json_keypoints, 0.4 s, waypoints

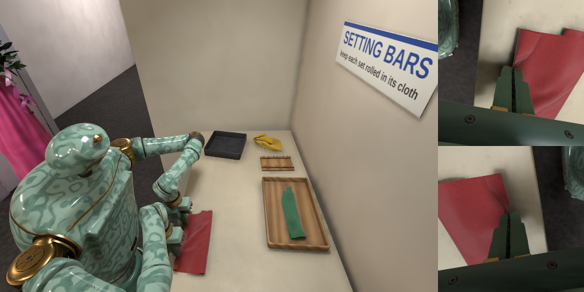R 363 -65 25, 20 0 -98, -98 5 -20, 2. L 369 68 23, 20 -1 -98, 98 -3 20, 2. Base. Camera 582 -481 786, -8 82 -57, 100 5 -5
{"right": {"points": [339.7, -65.3, 142.5, 373.8, -65.9, 27.0, 352.5, -64.9, 22.7]}, "left": {"points": [345.8, 68.3, 140.8, 380.1, 67.3, 25.3, 358.8, 67.9, 21.0]}, "base": [0.0, 0.0, 0.000]}

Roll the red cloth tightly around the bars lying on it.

{"right": {"points": [340.1, -65.7, 142.8, 374.8, -66.3, 27.4, 352.4, -65.2, 22.9]}, "left": {"points": [345.9, 68.1, 140.8, 380.7, 67.2, 25.4, 358.4, 67.8, 20.9]}}
